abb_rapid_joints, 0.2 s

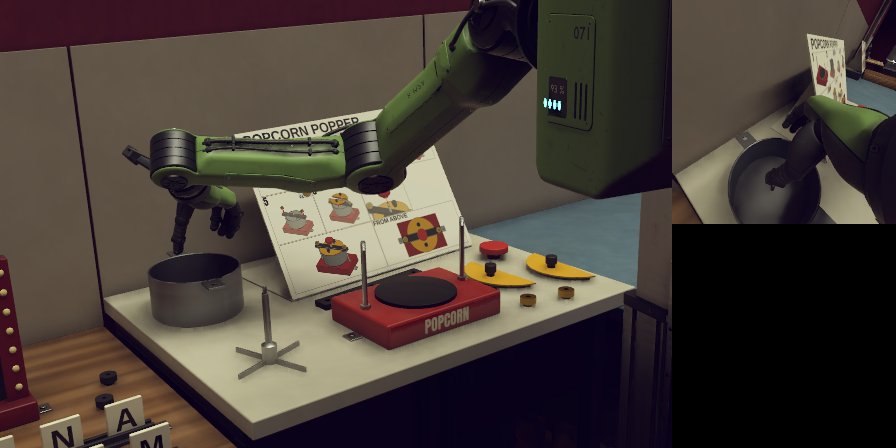R joints 15 50 80 -113 132, 379 -634 122, 13 -39 -91, -83 -54 11, 76, tips 15 1 124, 21 93 126, 4 92 125, -13 93 122. Torso joints 772. Base. Camera 653 713 528, -34 -90 -28, -93 37 -5
MoveAbsJ [14.9,49.9,79.9,-113.4,131.6], vmax, fine, tool0;
g_MoveTo 76.1;
Set_thumb [15.2,1.5,124.1];
Set_index [20.9,92.8,125.6];
Set_middle [4.0,92.3,125.2];
Set_ring [-12.5,93.0,121.6];
Set_torso [772.3];
Set_base [0.0,0.0,0.0];

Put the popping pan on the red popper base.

MoveAbsJ [22.8,48.1,69.8,-113.3,124.7], vmax, fine, tool0;
g_MoveTo 76.3;
Set_thumb [15.2,1.4,124.0];
Set_index [20.8,92.6,125.1];
Set_middle [4.0,92.2,125.2];
Set_ring [-12.6,92.8,121.7];
